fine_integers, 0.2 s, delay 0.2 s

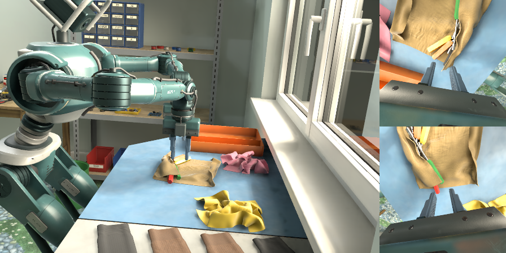R 452 -134 830, 0 1 -100, 100 0 0, 33. L 423 60 829, 0 0 -100, -99 -15 0, 35. Base. Camera 541 -1229 1242, -6 96 -28, 100 7 6
45202,-13351,82988,-22185,-22153,-153,3262,42270,5972,82855,23835,-20404,46,3530,0,0,0

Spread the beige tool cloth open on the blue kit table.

43471,-13094,83098,-22185,-22153,-153,3562,40593,6113,83052,22259,-22200,104,3530,-20,6,0
